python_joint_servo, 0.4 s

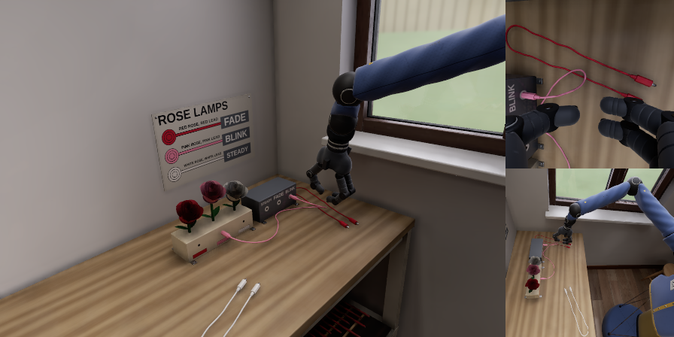R joints 112 43 -127 91 -58 6 -59, 902 -376 87, 23 1 -97, -93 -29 -22, 23, tips 0 -24 159, 15 22 160, -15 22 160. Torso joints 597. Base. Camera 126 243 583, 84 -39 -37, -44 -89 -6
arm.servo_j([1.954, 0.752, -2.219, 1.590, -1.019, 0.105, -1.033])
arm.gripper.move(0.023)
arm.move_thumb(0.000, -0.024, 0.159)
arm.move_index(0.015, 0.022, 0.160)
arm.move_middle(-0.015, 0.022, 0.160)
torso.move(0.597)
base.move(0.000, 0.000, 0.000)

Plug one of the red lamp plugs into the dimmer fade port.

arm.servo_j([2.008, 0.692, -2.360, 1.569, -1.009, 0.253, -1.738])
arm.move_thumb(0.000, -0.024, 0.158)
base.move(0.000, 0.000, 0.001)
